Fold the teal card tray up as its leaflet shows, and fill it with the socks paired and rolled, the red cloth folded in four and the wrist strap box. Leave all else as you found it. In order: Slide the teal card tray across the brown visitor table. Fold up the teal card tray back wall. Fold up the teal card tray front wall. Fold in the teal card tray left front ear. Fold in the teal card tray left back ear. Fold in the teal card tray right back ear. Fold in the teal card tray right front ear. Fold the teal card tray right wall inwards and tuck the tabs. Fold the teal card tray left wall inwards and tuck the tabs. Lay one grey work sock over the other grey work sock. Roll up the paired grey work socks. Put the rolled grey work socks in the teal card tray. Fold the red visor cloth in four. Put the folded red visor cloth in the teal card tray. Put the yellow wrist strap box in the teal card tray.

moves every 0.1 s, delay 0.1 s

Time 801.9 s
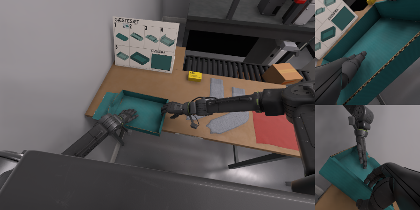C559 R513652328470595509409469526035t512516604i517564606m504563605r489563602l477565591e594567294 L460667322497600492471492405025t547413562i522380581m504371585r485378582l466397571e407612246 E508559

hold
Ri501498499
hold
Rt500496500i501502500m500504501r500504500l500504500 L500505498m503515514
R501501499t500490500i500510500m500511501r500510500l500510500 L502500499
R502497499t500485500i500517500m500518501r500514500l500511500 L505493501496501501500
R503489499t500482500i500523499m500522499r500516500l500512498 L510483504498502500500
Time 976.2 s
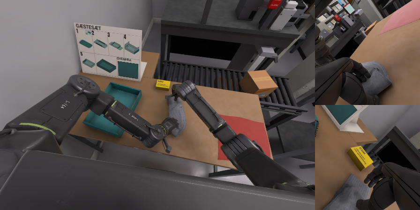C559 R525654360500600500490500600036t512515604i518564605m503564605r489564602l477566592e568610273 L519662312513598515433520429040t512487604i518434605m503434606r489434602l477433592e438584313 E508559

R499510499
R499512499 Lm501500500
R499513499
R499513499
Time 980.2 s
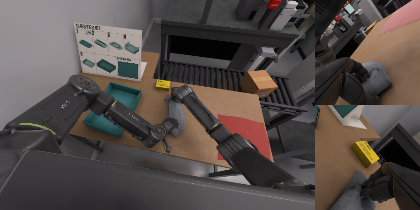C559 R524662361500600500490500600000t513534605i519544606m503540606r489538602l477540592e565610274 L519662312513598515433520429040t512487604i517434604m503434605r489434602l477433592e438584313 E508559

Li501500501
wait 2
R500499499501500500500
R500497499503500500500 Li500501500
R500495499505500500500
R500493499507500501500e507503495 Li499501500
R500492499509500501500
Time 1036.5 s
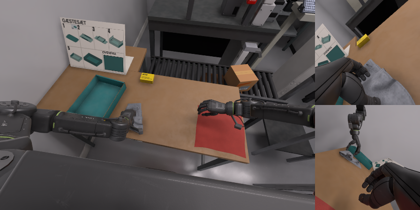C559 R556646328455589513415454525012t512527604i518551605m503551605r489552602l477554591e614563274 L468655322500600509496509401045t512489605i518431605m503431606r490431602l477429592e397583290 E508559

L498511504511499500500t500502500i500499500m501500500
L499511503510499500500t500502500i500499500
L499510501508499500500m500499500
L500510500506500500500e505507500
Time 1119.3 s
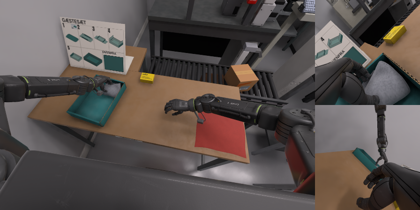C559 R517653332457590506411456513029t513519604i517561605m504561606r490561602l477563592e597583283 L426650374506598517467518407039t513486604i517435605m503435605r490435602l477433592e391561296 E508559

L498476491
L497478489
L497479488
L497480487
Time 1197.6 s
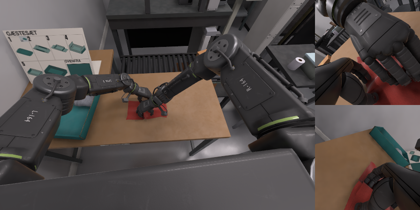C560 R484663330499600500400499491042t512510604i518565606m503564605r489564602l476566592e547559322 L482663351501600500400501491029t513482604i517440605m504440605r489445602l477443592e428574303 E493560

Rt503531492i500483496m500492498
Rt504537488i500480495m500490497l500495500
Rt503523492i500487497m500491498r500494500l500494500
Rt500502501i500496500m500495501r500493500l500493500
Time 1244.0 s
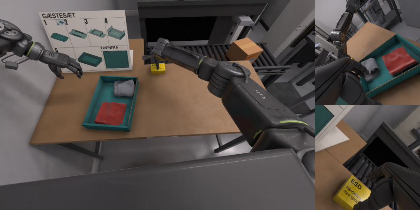C561 R500633397500600505493495600063t513505606i518580607m503581605r490583602l477583588e554575317 L408603346500600500401500488060t513497604i518424605m503424605r489425603l477426592e384539275 E493560

R501517500t500493499i500505498m500501500
R501516499i500506498
R501513499
R501510498
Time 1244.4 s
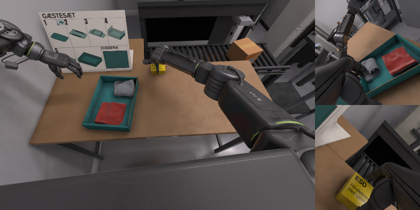C561 R500638397500600506493494600072t512497605i517580607m503583605r490583602l477583588e551578316 L408603346500600500401500488060t513497604i518424605m503424605r489425603l477426592e384539275 E493560

R501506498
hold
hold
hold
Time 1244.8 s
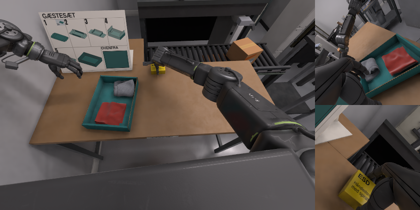C561 R500640397500600506493494600073t512496605i517581607m503583605r490583602l477583588e550579315 L408603346500600500401500488060t513497604i518424605m503424605r489425603l477426592e384539275 E493560

hold
R501499499t500505500i500501499m500495500r500494500l500497501
Rt500511500i500496499m500489500r500489500l500493503
Rt500511500i500495499m500488500r500488500l500493503
Rt500504500m500495500r500495500l500492502
Rt500498500i500494499m500501500r500501500
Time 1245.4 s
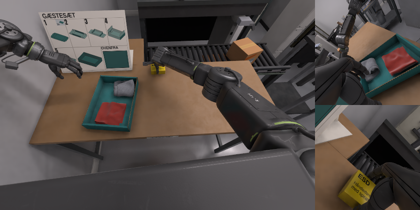C561 R500641397500600506493494600059t513504605i517576607m503574606r490574602l477578591e550579315 L408603346500600500401500488060t513497604i518424605m503424605r489425603l477426592e384539275 E493560

Rt500505500i500504500m500499500r500499500l500498500
Rt500513500i500501501m500497500l500501500
Rt501520499i500497501m500494499
Rm500493499r500497500
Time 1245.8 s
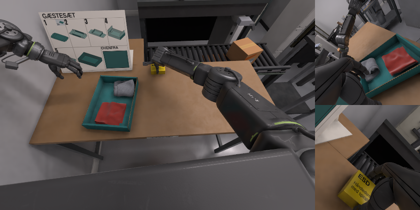C561 R500640397500600506493494600058t513505605i517577606m503574606r489574602l477573592e550579315 L408603346500600500401500488060t513497604i518424605m503424605r489425603l477426592e384539275 E493560

Ri500494500m500492499
Rt499516498m500491499r500496500l500499500
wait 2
Rm501492499r501496500
hold
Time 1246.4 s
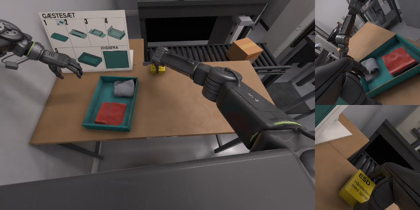C561 R500641397500600506493494600055t514507605i517575606m503574605r489574602l477572592e550579315 L408603346500600500401500488060t513497604i518424605m503424605r489425603l477426592e384539275 E493560

R502495498
R502488497
R501478494t498516498
R499467490
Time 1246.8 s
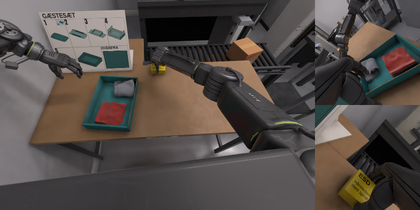C561 R500639397500600506493494600055t514507605i517575606m503574605r490574602l477572592e551579315 L408603346500600500401500488060t513497604i518424605m503424605r489425603l477426592e384539275 E493560

R493460483500501500500e517486506
R485459474499502500500e513485506
R475461466498503500500
R468465460497503500500
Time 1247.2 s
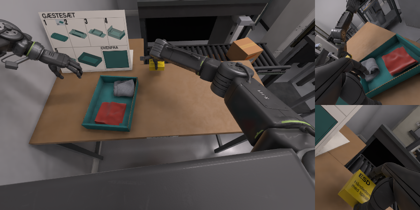C561 R497628392500600507494493600055t513507604i517575606m503574605r490574602l477573592e556575317 L408603346500600500401500489060t513497604i518424605m503424605r489425603l477426592e383539275 E493560

R465468456497503500500
R463473453497503500500e487484506
R463480450497503500500e485476508
R463487448497503500500e482469509
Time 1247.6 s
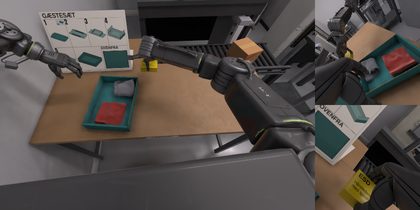C561 R487619380500600504498496600055t513507604i517575606m503574605r490574602l477573592e556572318 L408603346500600500401500488060t513497604i518424605m503424605r489425603l477426592e384539275 E493560

R464493446497504500500e476466509
R465497445496504500500e473465507
R465499445e468465505
R465500445496503500500e463463502
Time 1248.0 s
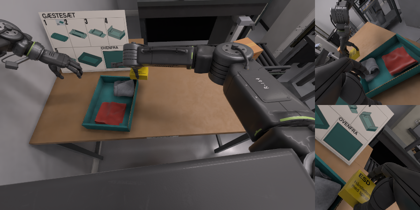C561 R475616364500600502501498600055t513507604i517575606m503574605r490574602l477573592e550563320 L408603346500600500401500488060t513497604i518424605m503424605r489425603l477426592e384539275 E493560

R465500445497503499500e457462499
R465500445496504499500e454467495
R466503448e454477492 Le501503501
R466508453496503500500e455488489
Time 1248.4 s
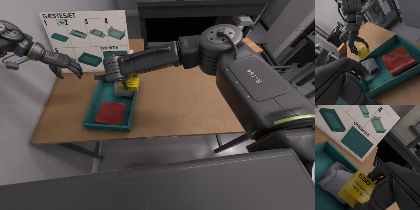C561 R464617348500600498505502600055t513507604i517575606m503574605r490574602l477573592e539553321 L408604346500600500401500488060t513497604i518424605m503424605r489425603l477426592e384539275 E493560

R468517464496502500500e460505488
R472524476496502500500e469521488
R479530487496501500500e478533489
R487531494e488536491
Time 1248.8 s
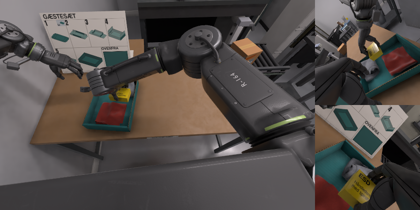C560 R455623337500600495507505600055t513507604i517575606m503574605r490574602l477573592e527552318 L408604346500600500401500489060t513497604i518424605m503424605r489425603l477426592e384539275 E493560

R494528498e493534492
R498523500e499526494
R500516500e499520495
Re500511497
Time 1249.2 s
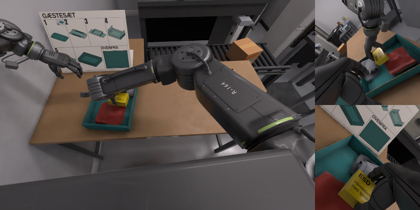C561 R452630336501600492507508599055t513507604i517575606m503574605r490574602l477573592e523561315 L408603346500600500401500488060t513497604i518424605m503424605r489425603l477426592e384539275 E493560

Rt498517498
hold
hold
hold
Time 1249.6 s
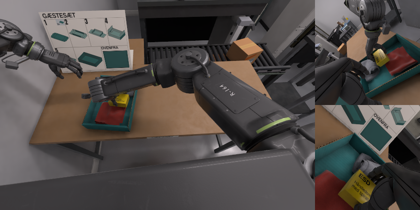C561 R452632337500600493507507599055t512507604i517575606m503574605r490574602l477573592e523564315 L408603346500600500401500488060t513497604i518424605m503424605r489425603l477426592e384539275 E493560

R502500500
R502502500
R502504501
R503506502e501509498
R503507503e502513497
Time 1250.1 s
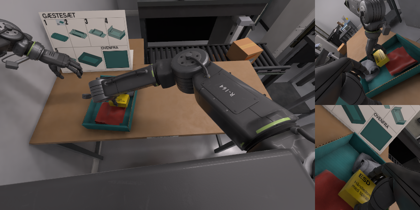C561 R452633337500600493507507599055t512507604i517575606m503574605r490574602l477573592e524564315 L408603346500600500401500488060t513497604i518424605m503424605r489425603l477426592e384539275 E493560

R503507505e503513497
R503506506e503512497
R503505507e502512497
R502504507501500501500e502511497
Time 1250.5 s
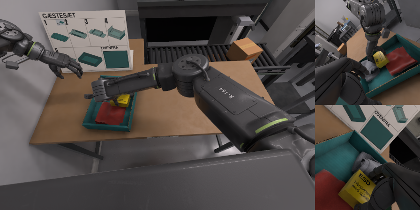C561 R453635339500600493507507599055t512507604i517575606m503574605r490574602l477573592e524568314 L408603346500600500401500488060t513497604i518424605m503424605r489425603l477426592e384539275 E493560

R503504508t501519498i500494500r500498500l500499500e501509498
R502503508502500501500e501510497
R502503508503500500500e500509497
R502502506503500500500e499509497
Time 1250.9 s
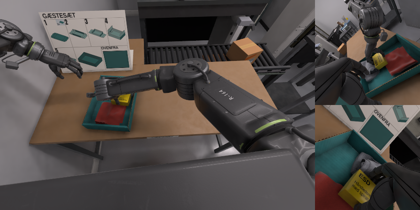C561 R453637341500600493507507600055t513507605i517575606m503574605r490574602l477572592e525571313 L408603346500600500401500488060t513497604i518424605m503424605r489425603l477426592e384539275 E493560

R502502505e499507497
R502500503502500500500e499505498
hold
hold
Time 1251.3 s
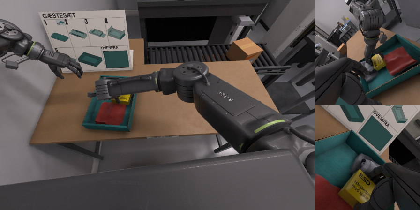C561 R453637343500600496507504600055t513507605i517575606m503574605r490574602l477571592e525573313 L408603346500600500401500488060t513497604i518424605m503424605r489425603l477426592e384539275 E493560

R501500499
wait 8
R501499500
R501500501
R501500503501500500500
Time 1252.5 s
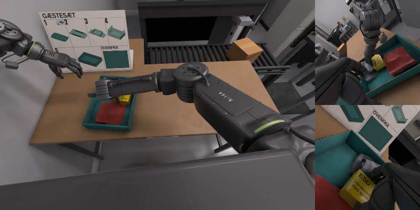C561 R453637343500600496507503600055t513507605i517575606m503574605r490574602l477571592e525573313 L408603346500600500401500488060t513497604i518424605m503424605r489425603l477426592e384539275 E493560

R502500504
R502501505503500500500
R502502505504500500500e498506497
R502504503506500500500
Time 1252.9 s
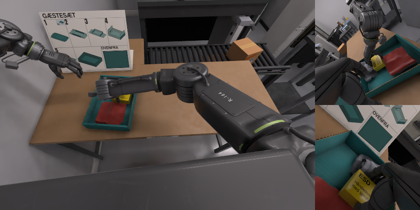C561 R453638345500600498507502600055t513507605i517575606m503574605r490574602l477571592e525573313 L408603346500600500401500488060t513497604i518424605m503424605r489425603l477426592e384539275 E493560

R501504501507500499500
R501504499507500499500
R501503499
R501502499503500500500
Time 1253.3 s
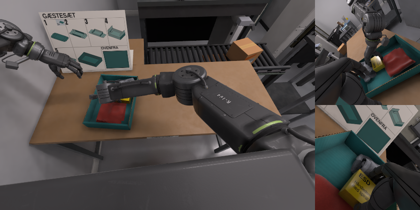C561 R453639346501600505507495600055t513507605i517575606m503574605r490574602l477571592e525575312 L408603346500600500401500488060t513497604i518424605m503424605r489425603l477426592e384539275 E493560

hold
hold
hold
hold
Rt500517498i500494500r500498500
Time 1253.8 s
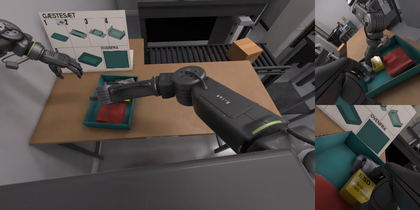C561 R453640346501600506507494600055t513507605i517575606m503574605r490574602l477571592e525575311 L408603346500600500401500488060t513497604i518424605m503424605r489425603l477426592e384539275 E493560

Rt500508500i500498500m500497500r500501500l500503500
Rt500497501i500502500m500502500r500503500l500506499
Rt500493500i500503499m500504500r500504500l500507498
Rt499493500i500503500m500504500r500504500l500505498
Rt499495499i500503499
Rt500498500r500501500
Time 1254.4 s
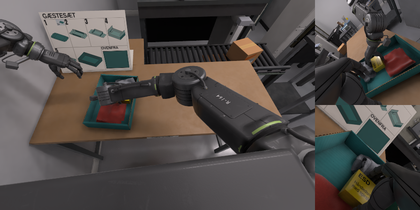C561 R454640346501600506507494600065t513501605i517578606m503578605r489579602l477579590e525576311 L408603346500600500401500488060t513497604i518424605m503424605r489425603l477426592e384539275 E493560

R501499499i500502499
Rl500499500
R501498499
R501497499l500499501
R501496499e498494502
R501494499e498491503
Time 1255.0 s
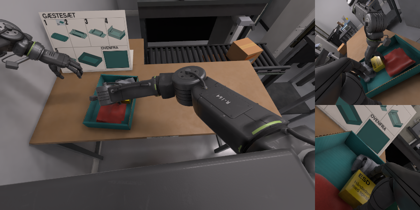C561 R453639346501600506507494600067t513500605i518579605m503579605r489579602l477579590e525575311 L408603346500600500401500488060t513497604i518424605m503424605r489425603l477426592e384539275 E493560

R501492499l500501500e497488504
R501490499i500500501e498487504
R501489499e498486504
R501486497e497482505
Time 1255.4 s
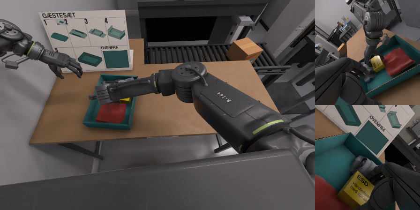C561 R453638346501600506507493600067t513500605i518580605m503579606r489579602l477579590e524572312 L408603346500600500401500488060t513497604i518424605m503424605r489425603l477426592e384539275 E493560

R501484494i500499500e496479505
R501481491e495473506
R500479488e494469505
R500476487e494465505
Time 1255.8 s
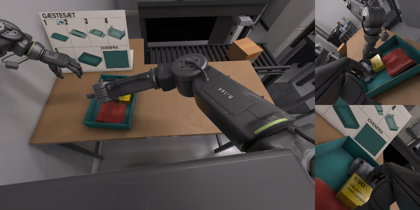C561 R453634345501600506507493600067t513500605i517579606m503579606r489579602l477579590e524566314 L408603346500600500401500488060t513497604i518424605m503424605r489425603l477426592e384539275 E493560

R500474486e491463503
R500474487e494464502
R501476488e495470501
R501481491e496477500
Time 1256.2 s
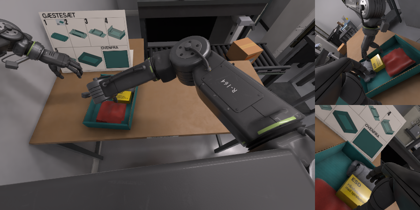C561 R453626341501600507507493600067t513500605i517579606m503579606r489579602l477579590e522555316 L408603346500600500401500488060t513497604i518424605m503424605r489425603l477426592e384539275 E493560

hold
hold
hold
hold
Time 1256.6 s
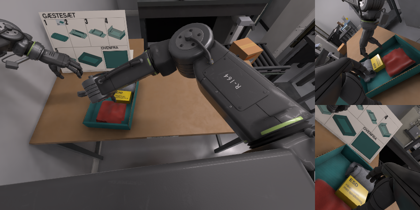C561 R453622339501600506507493600067t513500605i517579606m503579606r489579602l477579590e521550316 L408603346500600500401500488060t513497604i518424605m503424605r489425603l477426592e384539275 E493560

hold
R510495498500499500500t500494500i500506500m500506500r500506500l500506497
R521491497500498500500t500491499m500509500r500508500l500507497
R537485496500497500500i500507500e534481512 Le501501501
R550481495500495500500i500504499r500505500l500505498e546473514
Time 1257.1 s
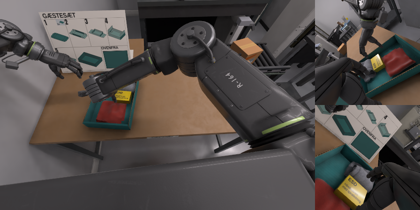C561 R455621338501600506506494600077t513495605i518584606m503584606r489584602l477582589e523549317 L408603346500600500401500488060t513497604i518424605m503424605r489425603l477426592e384539275 E493560

R559479495500494500500e549460511
R563479494500494500500e547448505
R566483494500495500500e547451501
R568487493500495499500e552461499
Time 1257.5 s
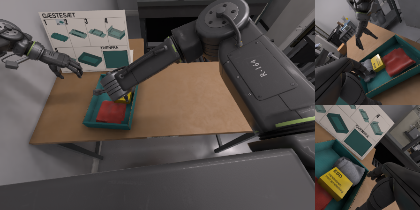C561 R470615337500600507501493600081t513491604i518586605m503588606r489589602l477585587e537538320 L408603346500600500401500488060t513497604i518424605m503424605r489425603l477426592e384539275 E493560

R569491493499496499500e558473498
R570493493499495499500e564482496
R569494494499495499500e565485492
R569495493499495499500
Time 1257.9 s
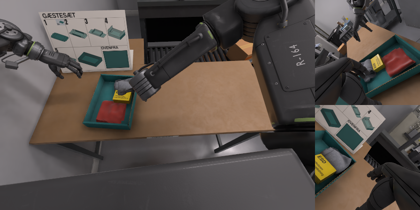C561 R490612336500600507496493600081t513491604i518586605m503588606r489589602l477585587e554528320 L408603346500600500401500488060t513497604i518424605m503424605r489425603l477426592e384539275 E493560

R569495493499496499500
R569495493500496500500
R569495493500496500500e581506470
R566496493500495500500e586518462
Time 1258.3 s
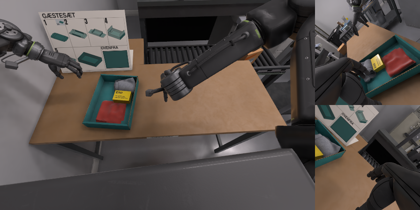C561 R508610334500600507491493599081t513491604i518586605m503588606r489589602l477585587e575525316 L408603346500600500401500488060t513497604i518424605m503424605r489425603l477426592e384539275 E493560

R557496493e578524460
R545497495500497500500e561524463
R529498496e538518474
R515499498e519510486
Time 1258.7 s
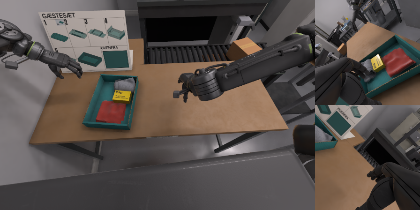C561 R528609333499600507486493599081t513491604i518586605m503588606r489589602l477585587e598530304 L408603346500600500401500488060t513497604i518424605m503424605r489425603l477426592e383539275 E493560

Re509505494
hold
hold
hold
